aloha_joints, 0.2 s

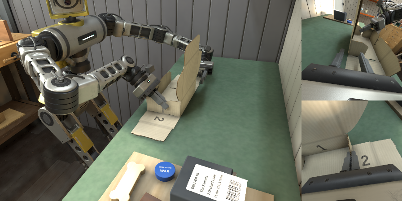R joints 82 33 -95 121 -151 86 93, 490 -81 45, 76 0 -64, 0 -100 0, 2. L joints 67 45 -78 59 -24 73 -98, 538 165 43, 1 -97 -25, -100 -1 0, 46. Torso joints 352. Base. Camera 751 -729 492, -38 77 -52, 91 42 -4
[1.166, 0.777, -1.358, 1.035, -0.414, 1.272, -1.712, 0.42, 1.423, 0.575, -1.655, 2.118, -2.635, 1.509, 1.617, 0.02, 0.352, 0.000, 0.000, 0.000]

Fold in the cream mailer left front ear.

[1.191, 0.906, -1.397, 1.098, -0.429, 1.318, -1.719, 0.47, 1.422, 0.573, -1.658, 2.118, -2.644, 1.513, 1.620, 0.00, 0.352, 0.000, 0.000, 0.000]
